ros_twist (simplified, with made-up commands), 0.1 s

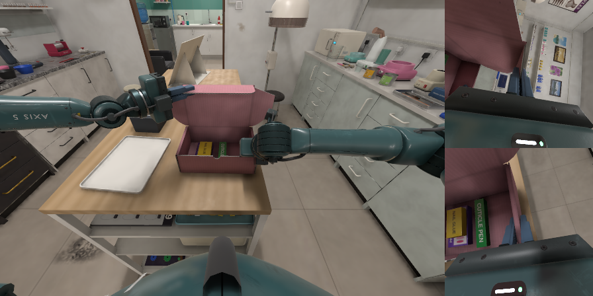R 497 -105 897, 66 -1 -75, -2 -100 0, 9. L 564 93 1077, 65 -76 -2, 2 -1 100, 2. Base. Head 0 41. Camera 114 0 1251, 75 0 -66, 0 -100 0

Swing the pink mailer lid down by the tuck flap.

right_twist: {linear: {x: 0.000, y: 0.000, z: 0.000}, angular: {x: 0.00, y: 0.00, z: 0.00}}
right_gripper: {position: 0.000}
left_twist: {linear: {x: 0.002, y: -0.001, z: -0.033}, angular: {x: -0.01, y: -0.72, z: -0.04}}
left_gripper: {position: 0.000}
cmd_vel: {linear: {x: 0.000, y: 0.000}, angular: {z: 0.00}}
head: {pan: 0.00, tilt: 0.00}
